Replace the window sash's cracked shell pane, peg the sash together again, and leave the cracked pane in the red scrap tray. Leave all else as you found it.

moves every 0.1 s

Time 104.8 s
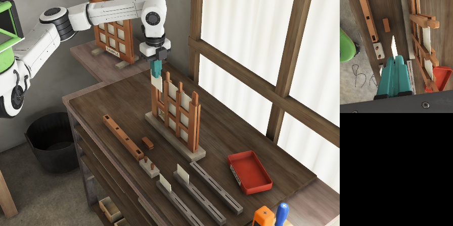C540 R488700529500600500581499558000e407656543

R518523451e527512493
R521527454e529515492
R522528456
R522532458
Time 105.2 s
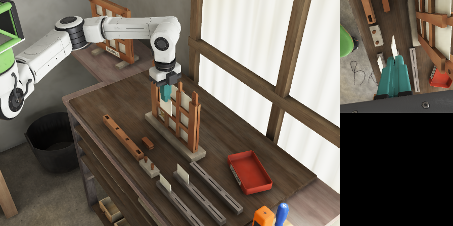C540 R497712510500600500581500558000e418662539

R523532459
R523532460e531516484
R524532460e533514481
R523532460e533515479
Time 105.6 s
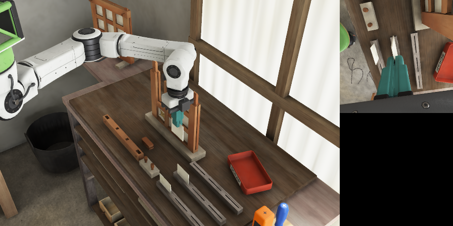C540 R507726493500600500581500558000e432669532

R523532459e532518477
R523531459e531517475
R523532459e531517472
R523533460e530517470
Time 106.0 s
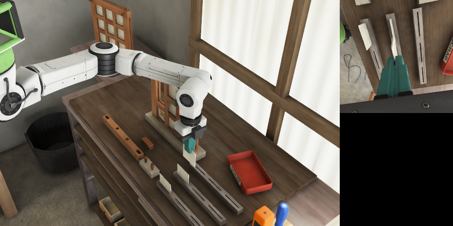C540 R516740476500600500581500558000e445676522

R522534462
R518538469
R512542478
R506536488
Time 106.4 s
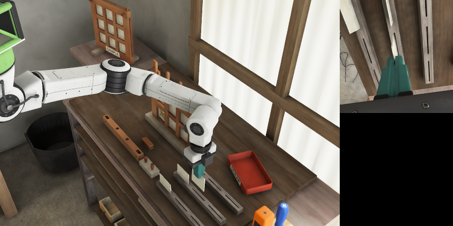C540 R522754465500600500581500558000e454685510

R502525495
R500513500
hold
hold
R500499500
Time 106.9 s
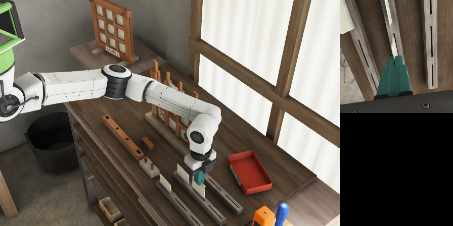C540 R523761464500600500581500558000e455689508

hold
R500501500
R500506500e501499499
R500510500
R500511500
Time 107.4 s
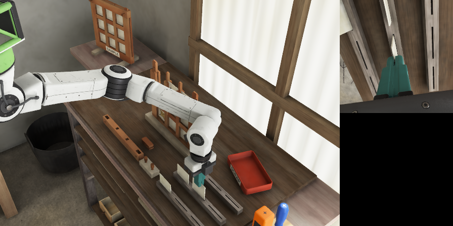C540 R523763464500600500581500558000e455689507

R500511500
R500511500
R500508500
hold
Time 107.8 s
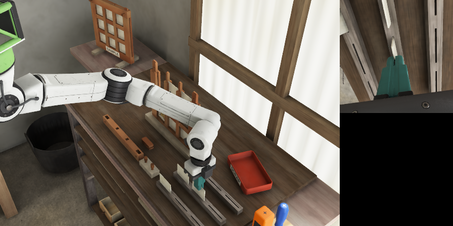C540 R523768464500600500581500558000e455692506

R500500500
hold
hold
R500499500500500500516
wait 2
R500500500
hold
